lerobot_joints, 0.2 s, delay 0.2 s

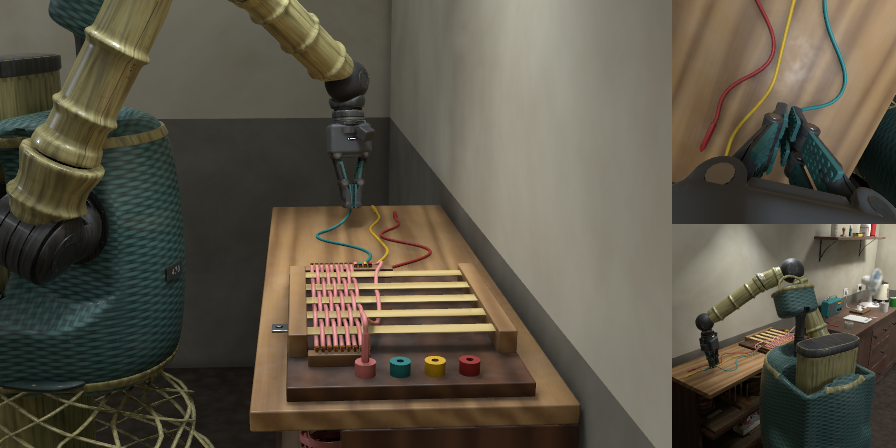R joints 156 -7 58 107 -30 -64 136, 482 210 54, 10 -19 -98, -89 -45 0, 4. Torso joints 366. Base. Camera 925 -1334 432, -28 92 -26, 96 29 0
{"j1.pos": 156.2, "j2.pos": -7.0, "j3.pos": 57.8, "j4.pos": 107.5, "j5.pos": -30.1, "j6.pos": -63.8, "j7.pos": 136.3, "grip.pos": 4, "t1.pos": 365.7, "forward.pos": 0.0, "left.pos": 0.0, "turn_left.pos": 0.0}

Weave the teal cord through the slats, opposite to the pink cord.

{"j1.pos": 154.4, "j2.pos": 2.6, "j3.pos": 62.3, "j4.pos": 111.9, "j5.pos": -42.1, "j6.pos": -64.9, "j7.pos": 112.4, "grip.pos": 2, "t1.pos": 364.8, "forward.pos": 0.0, "left.pos": 0.0, "turn_left.pos": 0.0}
